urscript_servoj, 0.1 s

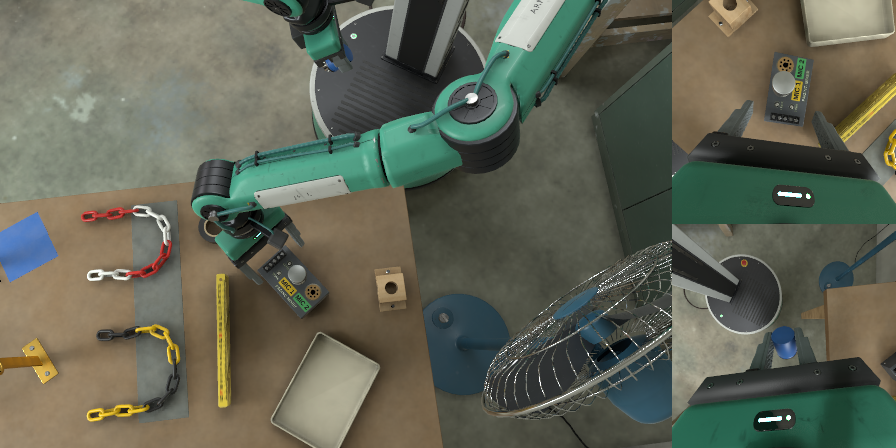R joints 75 34 -76 131 -88 83 -33, 363 -33 984, -17 32 -93, 79 60 6, 31. L joints 89 -3 -112 57 80 -89 -48, 711 14 876, 16 44 -88, 94 -34 0, 88. Torso joints 629. Camera 790 172 1801, -19 -10 -98, -45 89 0
servoj([1.3056, 0.6008, -1.3247, 2.2840, -1.5333, 1.4484, -0.5817]) # right
rq_move(183) # right
servoj([1.5583, -0.0514, -1.9547, 0.9871, 1.3952, -1.5547, -0.8456]) # left
rq_move(51) # left
set_torso([0.629])

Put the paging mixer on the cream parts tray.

rq_move(205) # right
servoj([1.5250, -0.0612, -1.9620, 0.9432, 1.3765, -1.5310, -0.8641]) # left
